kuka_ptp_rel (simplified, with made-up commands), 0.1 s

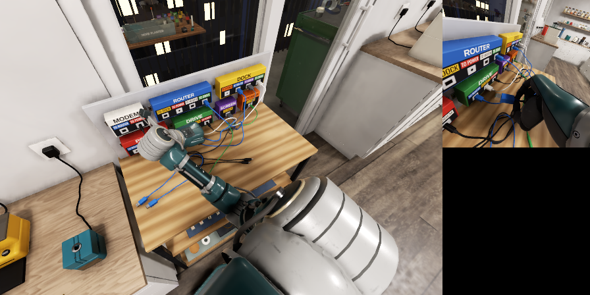R joints 16 12 -11 114 -42 -115 92, 497 -297 165, 37 -22 -90, -16 -97 17, 0, tips 17 39 105, 19 54 108, 6 45 63, -10 43 56, -22 42 50. Torso joints 758. Base. Head -46 52. Camera 105 -57 672, 43 -44 -79, -72 -70 0

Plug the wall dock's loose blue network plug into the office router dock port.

PTP_REL {A1 2.21, A2 -3.39, A3 1.55, A4 -3.83, A5 -4.54, A6 -0.14, A7 0.83}
